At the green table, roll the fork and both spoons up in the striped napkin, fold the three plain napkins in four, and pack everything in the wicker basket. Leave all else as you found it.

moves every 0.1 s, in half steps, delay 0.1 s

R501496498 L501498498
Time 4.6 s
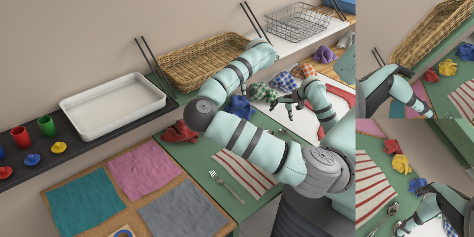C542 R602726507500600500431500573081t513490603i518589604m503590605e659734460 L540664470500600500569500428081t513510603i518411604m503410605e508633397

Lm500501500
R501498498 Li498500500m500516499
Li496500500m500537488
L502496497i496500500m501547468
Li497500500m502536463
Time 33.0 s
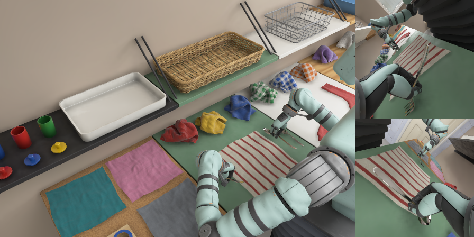C542 R598751498499600503409500458000t512537603i516543605m504541604e672732467 L536753439500600500427500432000t512465603i518459605m503460604e516707353

R483496479503498502500 L501500498
R481496478503498502500 L501500498
R481496478503498502500 L501502498
R481496478505498503500
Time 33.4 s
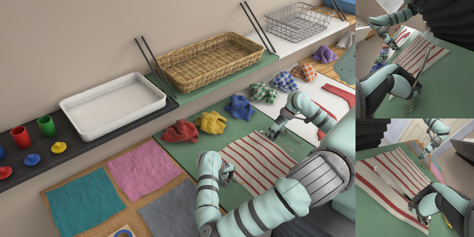C542 R595751494498600505410500457000t512537603i516543605m504541604e669733464 L536754439500600500427500432000t512465603i518459605m503460604e516707353

R481498478505496503500e493502496 L501500498
R480500475503496502500e501500506 L501502498
R479500474503498502500e497500498 L502502501
R478502476505498503500e491502489 L502502501
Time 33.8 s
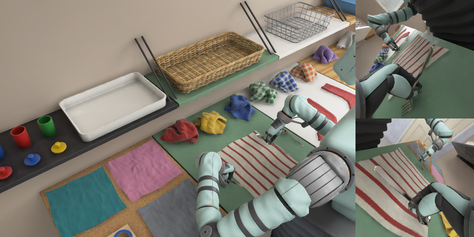C542 R589752488496600509411500455000t512537603i516543605m504541604e668734462 L536755439500600500427500432000t512465603i518459605m503460604e517707353

R479504474505498503500e496502495 L501502498
R482506476505498503500e502500501 L501504498
R486506481505496503500t502508497i501493497m500497499e502500501 L500504500
R490508486t502504499i501496498m500499500e501500496 L503506499
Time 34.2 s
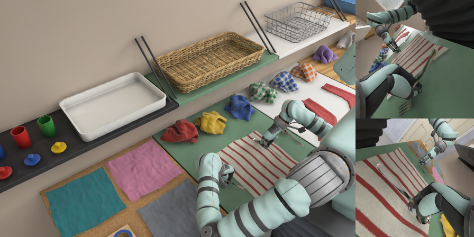C542 R585753484494599512411500454000t512537603i516543605m504541604e668734462 L536757439500600500427500432000t512465603i518459605m503460604e517708353

R494512491503498502500 L503508499t502493498
R498516496 L503508499i499506498
R499518497 L503508499
R501514498 L501504498
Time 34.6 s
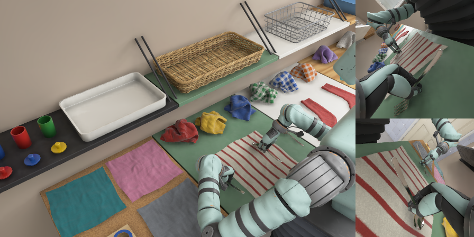C542 R583757482493599514412500452000t512536603i518543605m503541605e668734459 L536759439500600500427500432000t512464603i518458605m503460604e518709353

R501508498 L501502498t502492497i499508497m501502499
Lt502491497m501503499
hold
R502498501 Lt502490497
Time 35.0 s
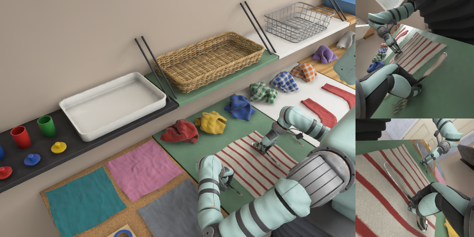C542 R583759482493599514412500452000t512536603i518543605m503541605e668734459 L536760439500600500427500432000t512465604i518459605m504460605e518709353

Lt502489496
Lt502492497i499506498
Rt501500499i500500499m500503500 Lt501497499i500502499m500501499
Rt501491501i500508501m500511501 Lt500501500i500499500m500499500
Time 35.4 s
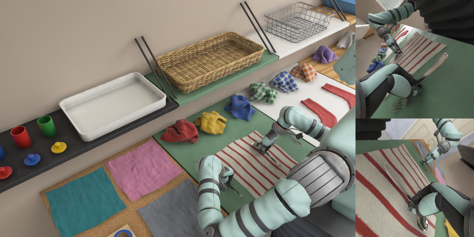C542 R583759483493599514412500452000t512536603i518544605m503542605e668734459 L536760439500600500427500432000t512465604i517459605m504460605e518709353

Rt500485501i500513501m500512500 Lt500501500m500498500
Ri500512500m500513500 Lt500501500i500497501m500498500
Ri500508500m500508500 Lt500502500i500496501m500497500
Lt501505499i500491500m500493500
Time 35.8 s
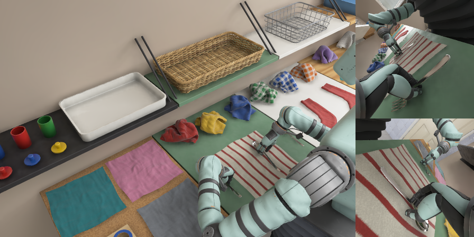C542 R583759483493599514412500452021t512523604i518556605m503556605e668734459 L536760439500600500427500432000t511468604i517458605m504458605e518709353

Lt501511500i500486501m500487501
Lt501513500i500485499m500486500
hold
Lt500504500m500495500
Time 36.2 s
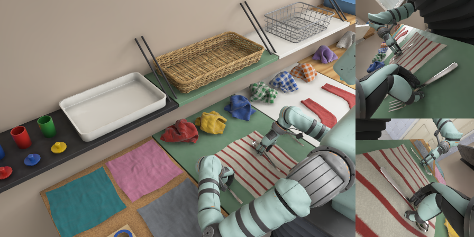C542 R583759483493599514412500452024t512521604i518558605m503558605e668734459 L536760439500600500427500432024t512480604i517443605m504443605e518709353

hold
hold
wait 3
R503490499 L503494499
R503482499498500499500 L505490496
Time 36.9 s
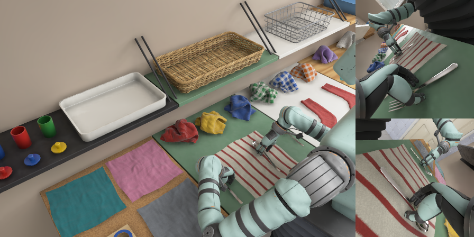C542 R583759483493599514412500452024t512521604i518558605m503558605e668734459 L536760439500600500427500432027t512481604i517441605m504442605e518709353

R504470501497500498500 L506484492e503502492
R505462503494498498500 L507482490e501500491
R510470507 L510484492
R517482511495496497500 L507488493
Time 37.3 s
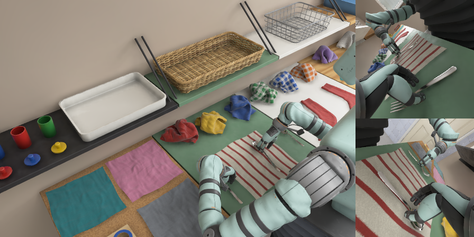C542 R584753483494599511412500452024t512521604i518558605m503558605e668734463 L537757438500600500427500432027t512481604i517441605m504442605e518709352

R525488517495496497500e508494520 L507492493
R532492521495496497500e517494518 L506494494
R539494524495496497500e524490521 L506494494
R548494529495496497500e532488524 L505494496
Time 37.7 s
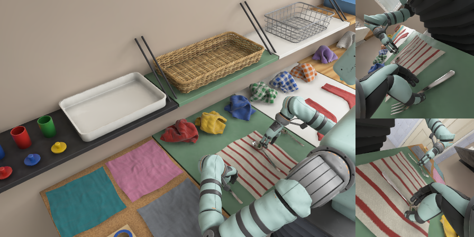C542 R589751486495600508414500449024t512521604i518558605m503558605e670732467 L538756437500600500427500432027t512481604i517441605m504442605e518708350

R553494533495496497500e535486523 L505494496
R555496534495496497500 L505494496
R554496534 L505496496
R553496533497496498500 L505498496
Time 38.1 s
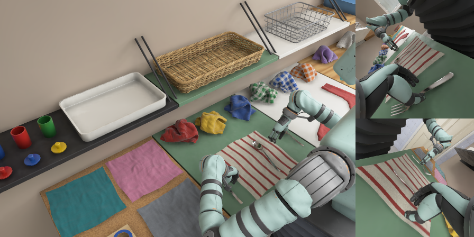C542 R600750493498600504415500447024t512521604i518558605m503558605e678729472 L539755436500600500427500432027t512481604i517441605m504442605e518708350

R552496530495496497500 L504496493
R549498528495496497500e527484513 L504496493
R546504525497496498500e521490504 L507496493
R543510521499496497500 L507498493
